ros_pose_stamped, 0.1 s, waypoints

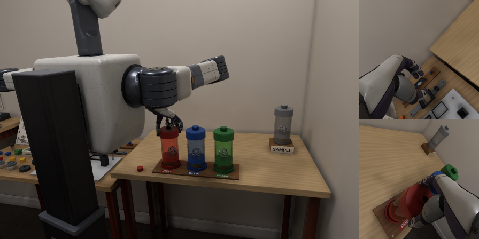R 407 -25 999, 2 0 -100, 68 -73 2, 83, tips 9 -1 125, 26 98 126, 6 97 125, -10 43 56, -22 41 51. L 465 390 1094, 1 0 -100, -100 0 -1, 32, tips 15 -24 124, 24 -70 125, 6 -70 125, -10 -40 66, -22 -39 60. Base. Camera -494 -608 1391, 83 48 -30, 48 -87 -5
right_pose: {position: {x: 0.4066, y: -0.0255, z: 0.9987}, orientation: {x: 0.931, y: 0.366, z: 0.008, w: 0.005}}
right_gripper: {position: 0.0830}
right_thumb: {thumb_x: 0.0093, thumb_y: -0.0005, thumb_z: 0.1250}
right_index: {index_x: 0.0257, index_y: 0.0982, index_z: 0.1264}
right_middle: {middle_x: 0.0059, middle_y: 0.0967, middle_z: 0.1246}
right_ring: {ring_x: -0.0097, ring_y: 0.0425, ring_z: 0.0558}
right_little: {little_x: -0.0219, little_y: 0.0414, little_z: 0.0506}
left_pose: {position: {x: 0.4648, y: 0.3902, z: 1.0940}, orientation: {x: -0.706, y: 0.708, z: -0.004, w: 0.005}}
left_gripper: {position: 0.0316}
left_thumb: {thumb_x: 0.0148, thumb_y: -0.0235, thumb_z: 0.1240}
left_index: {index_x: 0.0237, index_y: -0.0700, index_z: 0.1254}
left_middle: {middle_x: 0.0062, middle_y: -0.0702, middle_z: 0.1253}
left_ring: {ring_x: -0.0103, ring_y: -0.0400, ring_z: 0.0658}
left_little: {little_x: -0.0218, little_y: -0.0387, little_z: 0.0598}
base: {forward: 0.0000, left: 0.0000, turn_left: 0.000}

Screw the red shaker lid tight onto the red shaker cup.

right_pose: {position: {x: 0.4066, y: -0.0255, z: 0.9947}, orientation: {x: 0.932, y: 0.362, z: 0.001, w: 0.003}}
right_gripper: {position: 0.0784}
right_thumb: {thumb_x: 0.0093, thumb_y: -0.0015, thumb_z: 0.1250}
right_index: {index_x: 0.0257, index_y: 0.0992, index_z: 0.1264}
right_middle: {middle_x: 0.0059, middle_y: 0.0978, middle_z: 0.1246}
right_ring: {ring_x: -0.0099, ring_y: 0.0419, ring_z: 0.0559}
right_little: {little_x: -0.0212, little_y: 0.0406, little_z: 0.0514}
left_pose: {position: {x: 0.4675, y: 0.3895, z: 1.0933}, orientation: {x: -0.704, y: 0.710, z: -0.003, w: 0.004}}
left_gripper: {position: 0.0314}
left_thumb: {thumb_x: 0.0150, thumb_y: -0.0239, thumb_z: 0.1240}
left_index: {index_x: 0.0237, index_y: -0.0704, index_z: 0.1250}
left_middle: {middle_x: 0.0061, middle_y: -0.0709, middle_z: 0.1253}
left_ring: {ring_x: -0.0104, ring_y: -0.0399, ring_z: 0.0657}
left_little: {little_x: -0.0215, little_y: -0.0387, little_z: 0.0599}
base: {forward: 0.0001, left: -0.0001, turn_left: 0.000}
